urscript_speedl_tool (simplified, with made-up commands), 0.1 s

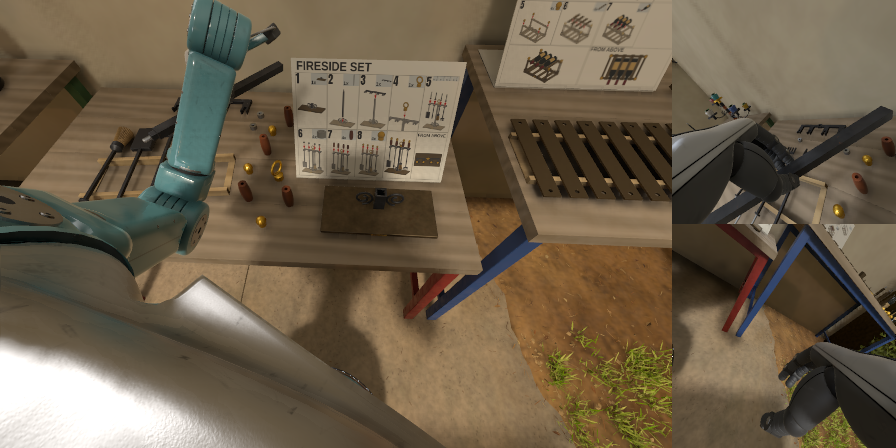R 346 685 -305, 0 100 -1, 55 1 84, 50, tips 15 14 125, 21 80 125, 4 79 125. L -231 344 521, -3 96 26, 78 19 -59, 10, tips 15 -34 124, 22 -58 125, 5 -60 126. Base. Head 33 59. Camera 1245, 0 85 52, 100 0 0

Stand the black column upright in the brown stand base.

right: speedl(in_tool([0.000, 0.000, 0.000, 0.00, 0.00, 0.00]), a=5)
right: rq_move(121)
right: set_thumb([0.000, 0.000, 0.000])
right: set_index([0.000, 0.000, 0.000])
right: set_middle([0.000, 0.000, 0.000])
left: speedl(in_tool([0.102, 0.055, -0.074, 0.11, -0.07, 0.70]), a=5)
left: rq_move(255)
left: set_thumb([0.000, 0.000, 0.000])
left: set_index([0.000, 0.000, 0.000])
left: set_middle([0.000, 0.000, 0.000])
set_base([0.000, 0.000, 0.00])
set_head([0.00, 0.00])
